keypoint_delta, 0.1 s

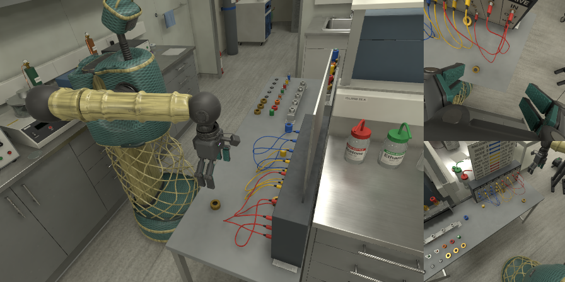R -59 564 590, 1 100 1, -42 1 -91, 112. Camera 875, -7 60 80, 99 12 0

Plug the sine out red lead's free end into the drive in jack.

done
